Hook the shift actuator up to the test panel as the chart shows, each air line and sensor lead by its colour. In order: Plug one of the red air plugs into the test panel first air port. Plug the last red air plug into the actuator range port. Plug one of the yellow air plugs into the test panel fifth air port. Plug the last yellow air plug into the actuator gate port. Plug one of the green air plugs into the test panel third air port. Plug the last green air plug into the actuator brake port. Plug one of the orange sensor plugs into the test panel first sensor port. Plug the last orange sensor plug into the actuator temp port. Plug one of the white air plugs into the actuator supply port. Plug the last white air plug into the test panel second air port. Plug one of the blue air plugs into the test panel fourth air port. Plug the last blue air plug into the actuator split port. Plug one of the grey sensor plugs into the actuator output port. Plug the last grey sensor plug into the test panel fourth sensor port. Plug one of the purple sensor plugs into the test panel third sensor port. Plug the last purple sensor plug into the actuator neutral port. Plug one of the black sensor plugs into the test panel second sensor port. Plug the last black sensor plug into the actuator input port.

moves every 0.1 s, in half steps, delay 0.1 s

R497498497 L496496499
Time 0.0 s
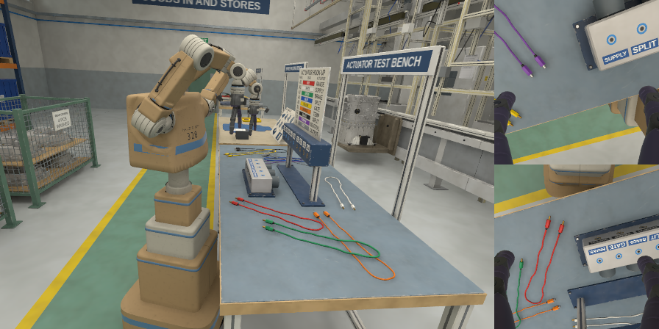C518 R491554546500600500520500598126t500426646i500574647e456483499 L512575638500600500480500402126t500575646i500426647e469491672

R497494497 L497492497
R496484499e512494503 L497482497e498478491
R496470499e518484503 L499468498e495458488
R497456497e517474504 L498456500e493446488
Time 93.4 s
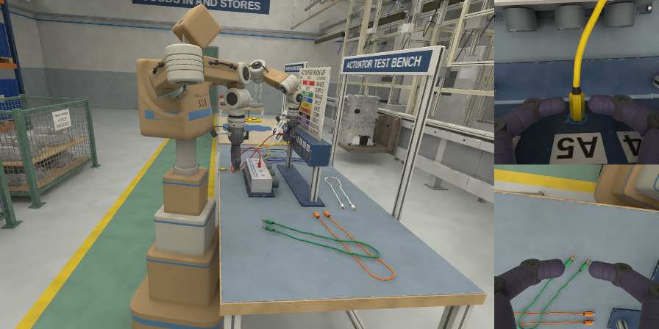C518 R495575470501600500481500598023t500480630i500519631e460494433 L559580594498600501490499599022t500520631i500481631e513494621

hold
hold
Lt500500499
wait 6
L495498504
hold
L495498504
hold
hold
L490464501
L481432501
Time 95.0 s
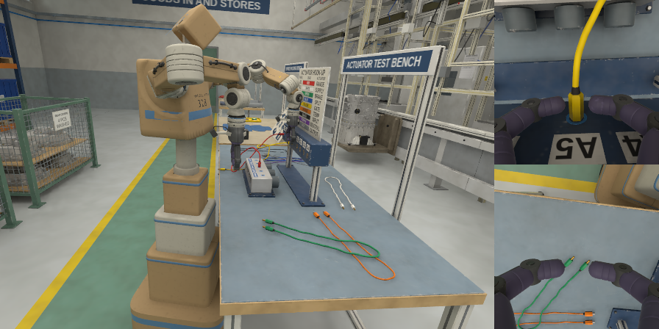C518 R495575470501600500481500598023t500480630i500519631e460494433 L559580594498600501489499599022t500520630i500481631e513492621

L456418500
L429426499
L411450495
L407476493e489468544
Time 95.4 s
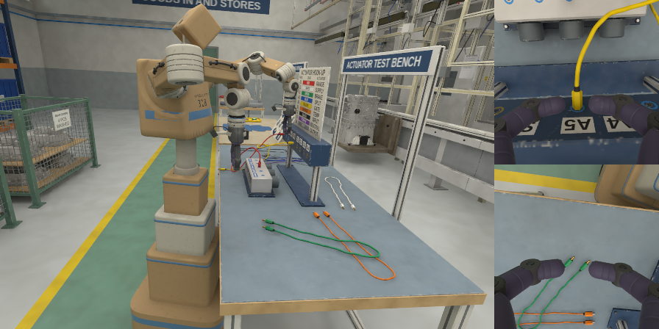C518 R494575470501600500481500598023t500480630i500519631e460494433 L551566593499600500490499599022t500520630i500481631e511482628

L438494495e493482521
L475498500
hold
hold
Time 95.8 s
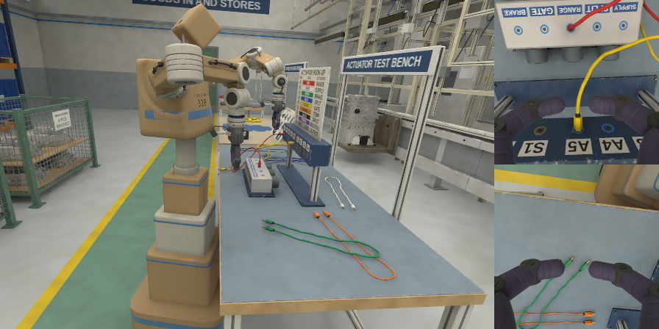C518 R494575470501600500481500598023t500480630i500519631e461494433 L539563592499600501490499599022t500520630i500481631e509477635

hold
hold
B500498500
L496498502 B499493500
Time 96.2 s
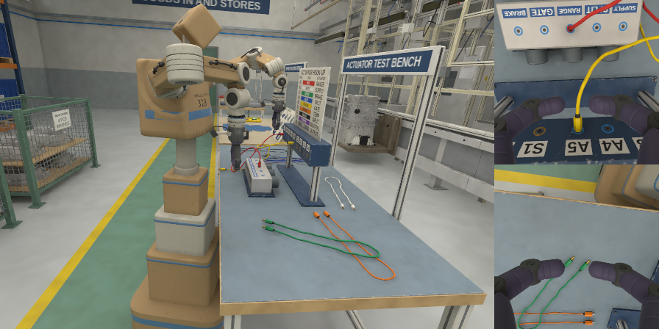C518 R494575470501600500481500598023t500480630i500519631e461494432 L539563592498600501490499599022t500520630i500481631e509477635

B499485500
B498476500
B497468500
B496461500
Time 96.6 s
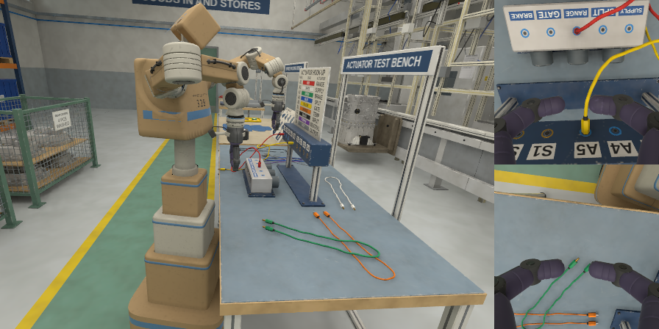C518 R493575464501600499481501598023t500480630i500519631e459494423 L538563585498600500490500599022t500520630i500481631e507477625

B495454500
B494448500
B494444499
B493440499
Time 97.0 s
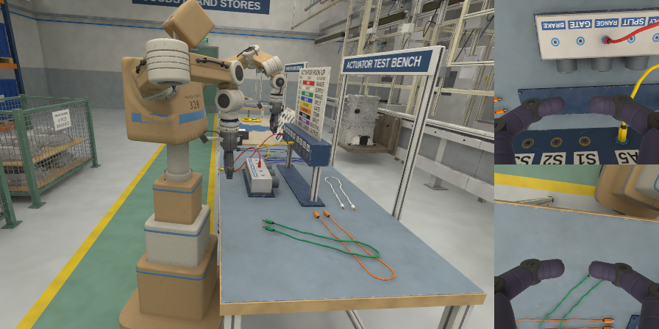C518 R489575444501600499481501598023t500480630i500519631e454494402 L533563565498600500490499599022t500520630i500481631e503477604

B493439500
B493435500
B494436500
B494437500
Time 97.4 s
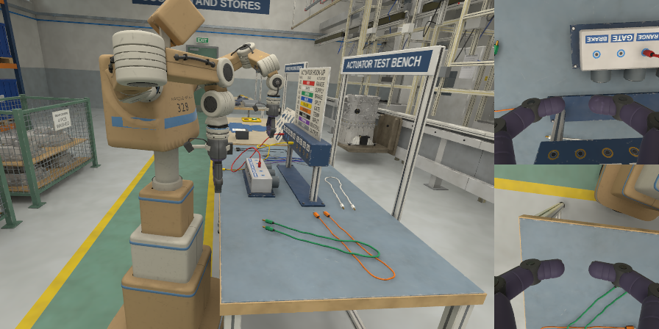C518 R483575417501600500482500598023t500480630i500519631e448494376 L527563539498600501490499599022t500520630i500481631e497477578

B493439500
B493442500
B494446499
B495451499
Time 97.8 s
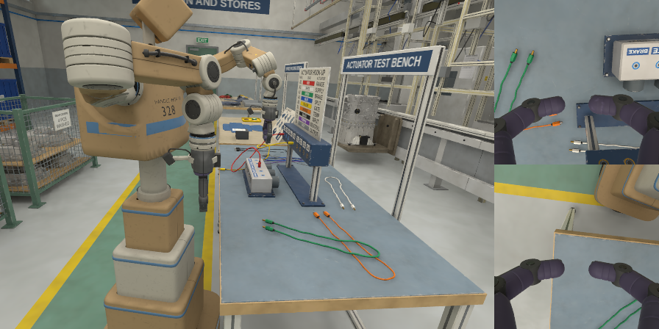C518 R478575395501600500481500598023t500480630i500519631e444494357 L523563517498600501490499599022t500520630i500481631e493477560

B496458500
B496466500
B497472500
B498480500
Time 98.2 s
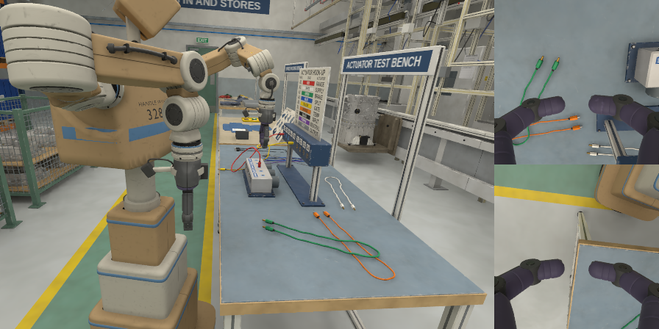C518 R474575377501600500482500598023t500480630i500519631e441494340 L519563498498600501490499599022t500520630i500481631e489477542

B499490500
hold
hold
hold
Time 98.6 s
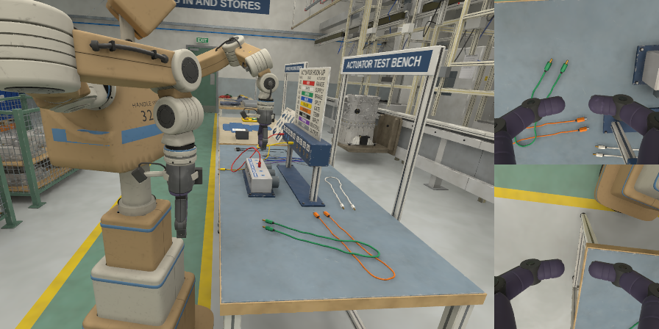C518 R473575371501600500482500598023t500480630i500519631e439494334 L518563493498600501490499599022t500520630i500481631e488477536

hold
hold
hold
hold
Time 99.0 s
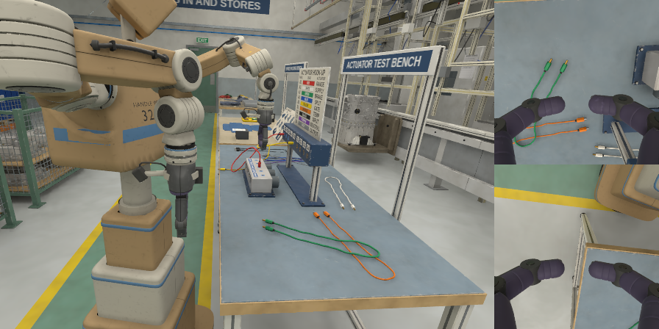C518 R473575371501600500482500598023t500480630i500519631e439494334 L518563493498600501490499599022t500520630i500481631e488477536

hold
L487510539500488500500t500502501i500498500
L475522573501472503500
L467528599500460504500t500501500
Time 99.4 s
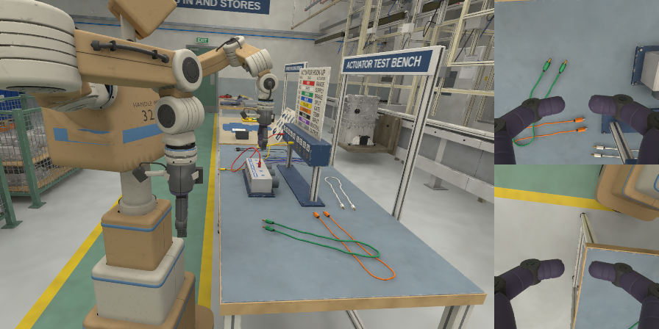C518 R473575371501600500482500598023t500480630i500519631e439494334 L516564498498600501484499599023t500520630i500481631e488478544

L464534613502448505500
L463536614502440505500e482526596
L462536612503434506500
L461536614503428506500
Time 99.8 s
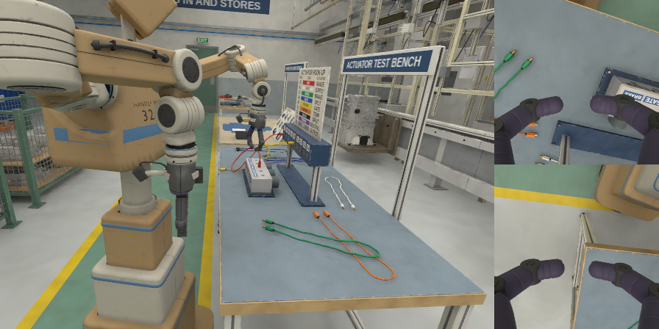C518 R473575372501600500482500598023t500480630i500519631e439494334 L509572521495600500447497585025t500521630i500479631e484484566

R497498501 L460538615505422507500
L459536613507420508500
L460536611507418508500
L461536609509416508500
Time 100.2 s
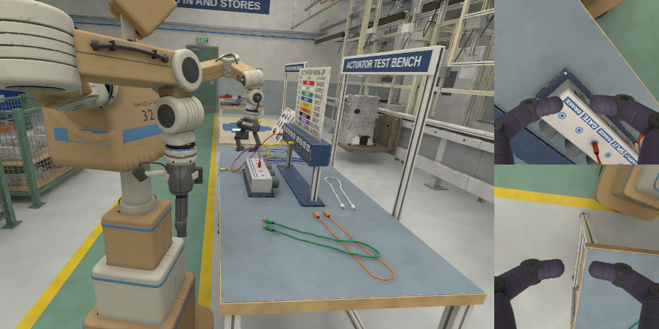C518 R473575372501600500482500598023t500480630i500519631e439494334 L501580545489599499410491542025t500521630i500479631e474492586

L460536606510416506500e447530557
L461536605510418506500e447528548
L462534603510418506500e445528545
L461536605513416505500
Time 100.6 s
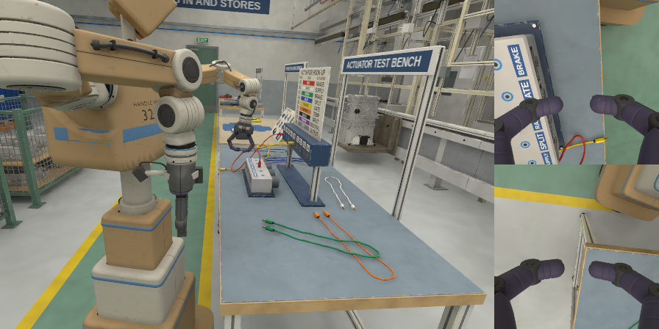C518 R473575372501600500482500598023t500480630i500519631e439494334 L494588568485599497403485481025t500521630i500479631e462499598

L461536605515416506500
L460538606515418506500
L458540610514418503500
L459540608515424502500
